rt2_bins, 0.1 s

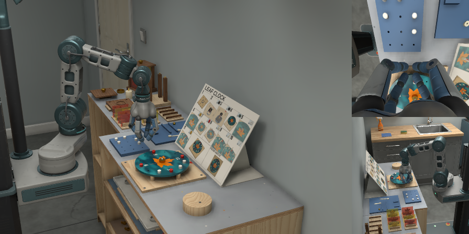R 420 4 84, 0 -1 -100, 72 -70 0, 20, tips 0 -19 157, 20 0 157, 0 20 158, -20 0 158. Base. Camera -140 -1639 871, 37 85 -38, 92 -39 0

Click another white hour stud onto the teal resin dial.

0 129 144 127 128 128 128 222 128 128 128 128 128 128 128 128 128 128 128 128 128 128 128
